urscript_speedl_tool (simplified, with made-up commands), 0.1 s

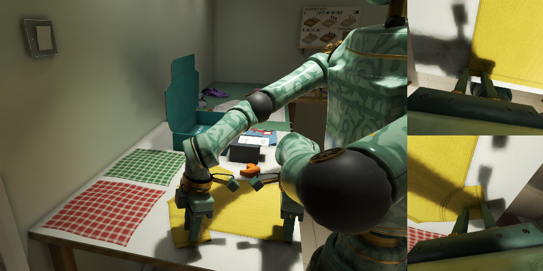R -32 460 539, -13 99 -2, 34 2 -94, 29. L 204 461 539, 2 100 1, 26 -1 97, 28. Base. Camera 1266, 0 37 93, 100 0 0

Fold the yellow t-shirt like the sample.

right: speedl(in_tool([0.002, 0.002, 0.004, 0.00, 0.00, 0.00]), a=5)
right: rq_move(188)
left: speedl(in_tool([0.002, -0.001, 0.024, 0.00, 0.00, 0.00]), a=5)
left: rq_move(190)
set_base([0.000, 0.000, 0.00])
